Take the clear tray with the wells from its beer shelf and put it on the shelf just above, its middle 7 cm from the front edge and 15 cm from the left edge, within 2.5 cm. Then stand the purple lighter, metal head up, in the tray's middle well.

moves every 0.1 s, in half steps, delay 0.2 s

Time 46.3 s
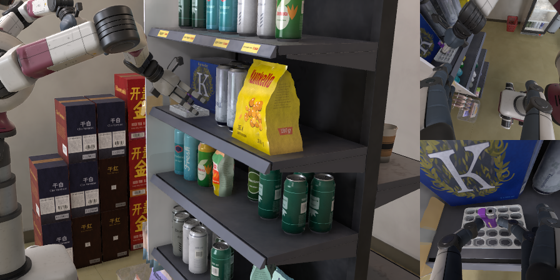C516 R483587673565563543550508414026t500478645i523586641m500522645r477586641e441524573 L398547683549563440419507441126t500576645i523426647m500426647r477426647e314524772

R465482478i500506495r500506495
R460476473i500506495m500502500r500506495
R452468467
R450464466
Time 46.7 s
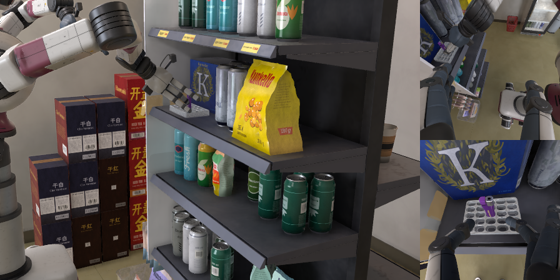C516 R476585668564564543550508414056t500462645i523598633m500536646r477598633e439522568 L398547683549563440419507441126t500576645i523426647m500426647r477426647e314524772

R454468471
R465476478
R479484487
R489490491
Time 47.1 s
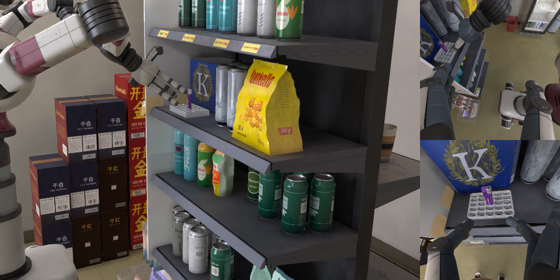C516 R466578661564564543550508414058t500461645i523603629m500537646r477603629e435517561 L398547683549563440419507441126t500576645i523426647m500426647r477426647e314524772

hold
hold
hold
hold
